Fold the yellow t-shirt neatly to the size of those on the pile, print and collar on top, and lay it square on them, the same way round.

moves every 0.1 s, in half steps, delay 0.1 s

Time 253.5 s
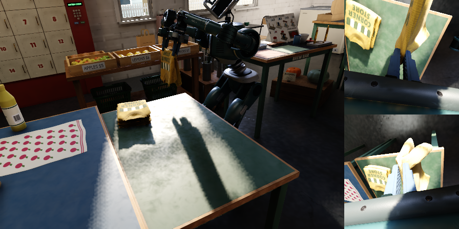C528 R479583626473595487586530541007e484553704 L498583587472595487586531541008e564548542

B500498504
B500495509
B500491513
B500488517
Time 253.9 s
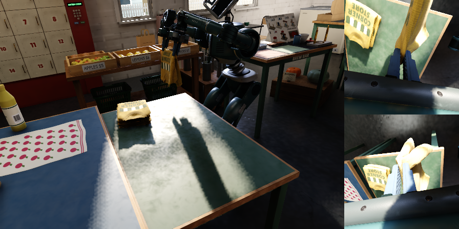C528 R479583625473595487586530542007e483553704 L498583587472595486585531543008e565548543

B500486521
B500484525
B501482529
B501479533
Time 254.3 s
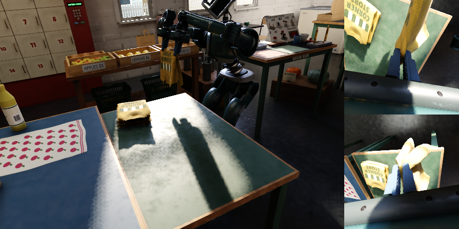C528 R479583623474595485583530548007e478553702 L500583586473595484582531548008e569548546

B501477536
B501475540
R500498502 B501473542
B501471545
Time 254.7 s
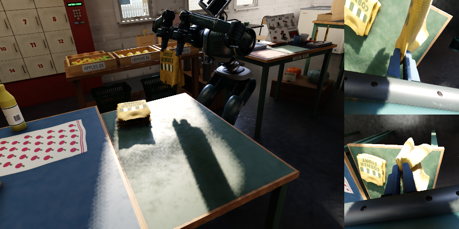C528 R478583619476595482576530557007e469553697 L504583585475595481576531557008e577548553

B501469549
B501468552
B502466554
B502465555
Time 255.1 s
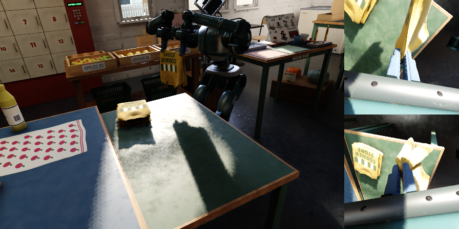C528 R479583614479595479567530568007e458553690 L509583584478595478566531568008e586548563

B502463558
B502462559
B502462560
B502462560
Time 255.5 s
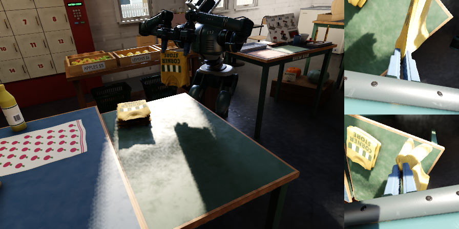C528 R480583608483595475554530579007e446553679 L515583584483595474553531579008e594548577

B502461561
B502461562
R498500500498500500500 B502461562
R500500500 B503461561
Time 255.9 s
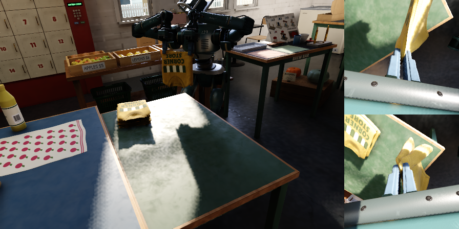C528 R482583602488595473538530588007e435553666 L521583585488595472537531588008e601548593

B503462560
B502462560
B502462560
B502463558
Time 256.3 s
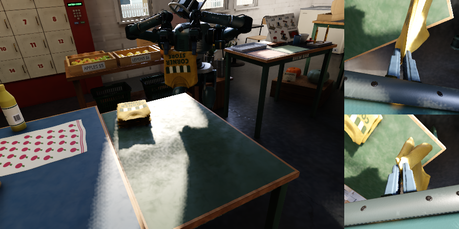C528 R486583596494595470521530593007e427553651 L527583587493595470520531593008e604548610

B502465555
B501466554
R500500500 B501467552
B501469549
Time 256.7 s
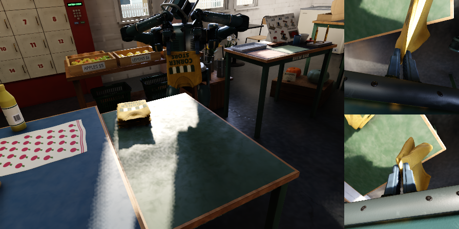C528 R489583592499595470505530595007e423553635 L532583590499595469504531595008e604548626

B502470547
B502472544
B501474541
B500477537
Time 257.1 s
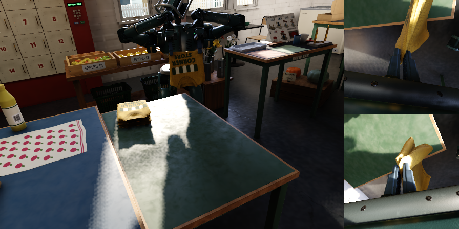C528 R493583589503595470491530595007e421553622 L536583593503595469491531595008e601548639

B500479534
B501481530
B501483526
B500485523
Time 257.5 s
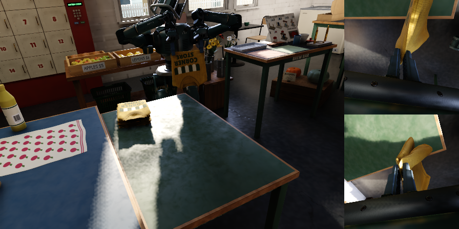C528 R496583587506595470482530594007e421553612 L538583596506595470481531593008e599548648

B500488518
B500491514
B500494510
B500497506
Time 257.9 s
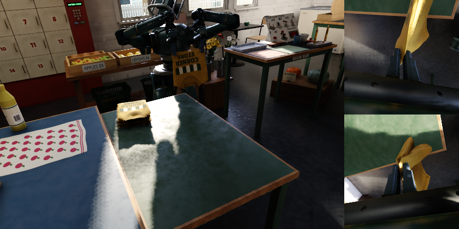C528 R498583587508595471477530592007e422553607 L539583597508595470476531592008e597548653

hold
hold
hold
hold
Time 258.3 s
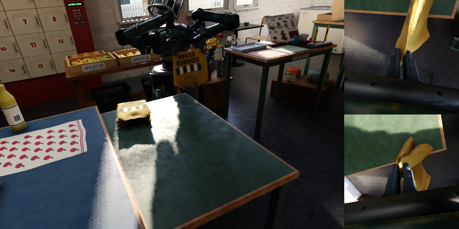C528 R498583586508595471476530592007e422553606 L540583597508595470476531592008e596548654

R500500500
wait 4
B500499500
B501496500
B502493500
B502489500
B503486500
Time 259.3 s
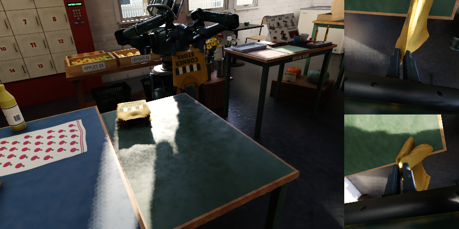C528 R497583586508595471476530592007e421553605 L538583597508595470476531592008e595548653

B503483500
B504480500
B505478500
B505475500
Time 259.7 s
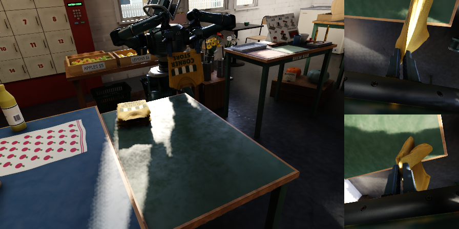C528 R490583583508595471476530592007e414553602 L531583594508595470476531592008e588548650

B505473500
B506470500
B507468500
B507467500
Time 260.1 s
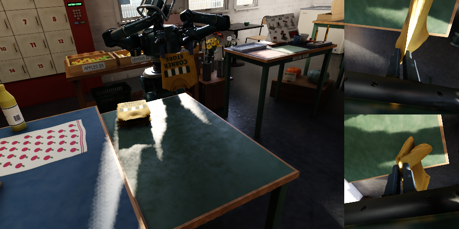C528 R479583577508595471476530592007e403553597 L521583588508595470476531592008e577548645

B507465500
B507463500
B508463500
B508462499
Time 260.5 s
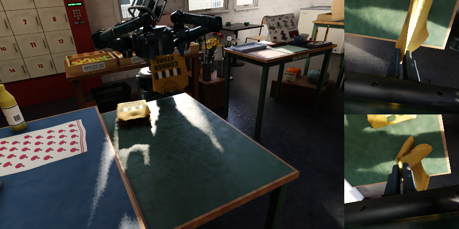C528 R465583570508595471476530592007e389553590 L506583581508595470476531592008e563548638

B508461499
B508461500
B508462500
B508462500
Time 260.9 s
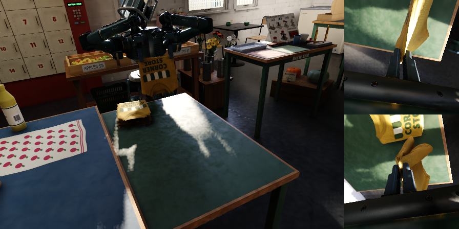C528 R449583562508595471476530592007e373553582 L491583573508595470476531592008e548548630

B507463500
B507463500
B507465500
B507466500
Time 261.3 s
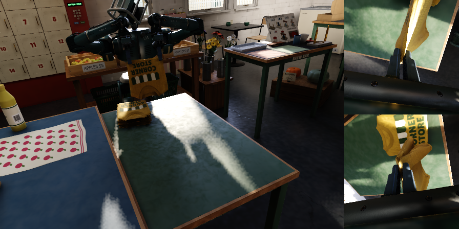C528 R434583555508595471476530592007e358553574 L475583566508595470476531592008e532548622

B507468500
B506470500
B506473500
B505475500
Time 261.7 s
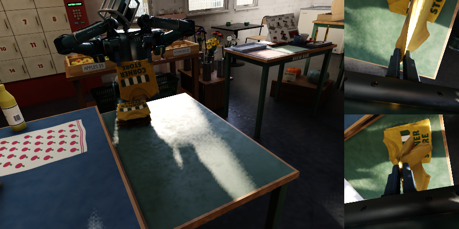C528 R421583548508595471476530592007e345553568 L462583559508595470476531592008e519548616

B505477500
B504479500
B503483500
B503486500
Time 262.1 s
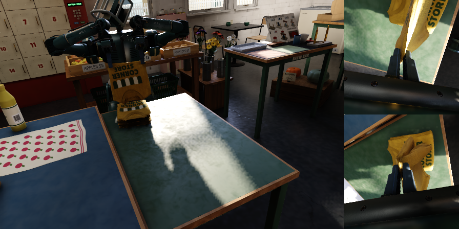C528 R413583544508595471476530592007e335553563 L454583555508595470476531592008e510548611

B503489500
B502492500
B501496500
hold
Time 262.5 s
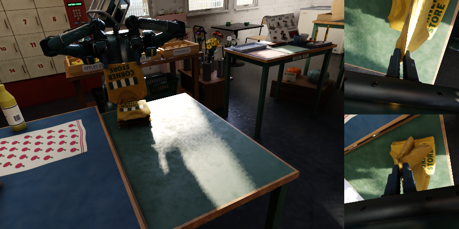C528 R407583541508595471476530592007e331553561 L448583552508595470476531592008e505548609

hold
hold
hold
L500500500
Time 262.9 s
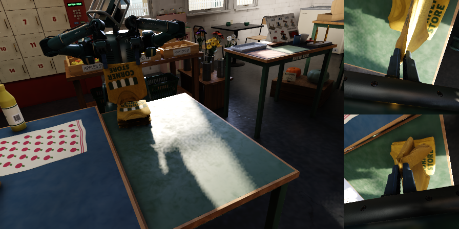C528 R407583541508595471476530592007e331553561 L448583552508595470476531592008e505548609

hold
hold
hold
hold
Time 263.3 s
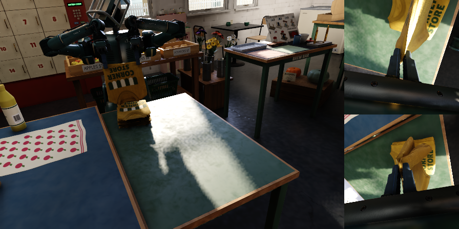C528 R407583541508595471476530592007e331553561 L448583552508595470476531592008e505548609

R500500500
hold
hold
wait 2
Re505514495
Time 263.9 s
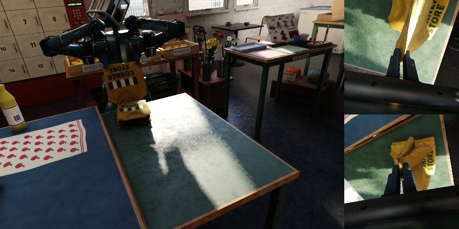C528 R407583541508595471476530592007e331553561 L448583552508595470476531592008e505548609

Re512528490
Re512530490
R501500494 L503500496
R504500490498500500500e504494501 L504498490
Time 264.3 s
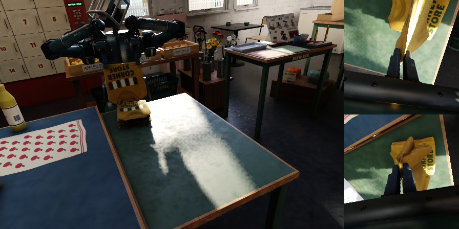C528 R407583541508595471476530592007e332558559 L448583552508595470476531592008e505548609

R507500485e501484504 L507498483
R507498481e501484504 L510500479
R510498475e508482503 L510500475500502500500
R511498471e507476505 L511500470
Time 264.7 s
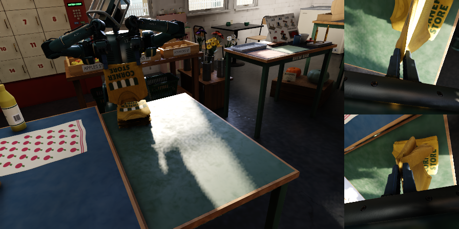C528 R408583538508595470476531592007e333556559 L449583549508595470476531592008e504549608

R514498466e516482503 L514500464
R517498462500500500500 L515498460
R515500460500502500500 L515498458
R515500460 L515500458
